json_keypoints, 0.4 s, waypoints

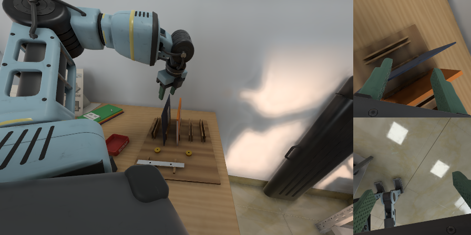R 471 -372 186, 0 0 -100, 0 -100 0, 110. L 443 511 212, -1 47 -88, 98 18 8, 56. Base. Head 56 33. Camera 200 74 408, 47 70 -54, 83 -56 0
{"right": {"points": [471.1, -372.1, 305.9, 471.1, -307.2, 185.9, 471.2, -437.2, 185.9]}, "left": {"points": [444.2, 453.8, 317.6, 479.8, 517.5, 215.1, 405.5, 503.8, 208.8]}, "base": [0.0, 0.0, 0.000], "head": [0.977, 0.571]}

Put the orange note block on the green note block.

{"right": {"points": [471.1, -372.3, 305.9, 471.2, -307.3, 185.9, 471.2, -437.3, 185.9]}, "left": {"points": [434.6, 400.3, 334.7, 484.3, 436.9, 225.0, 410.9, 455.8, 224.2]}, "base": [-0.2, 0.1, 0.000]}
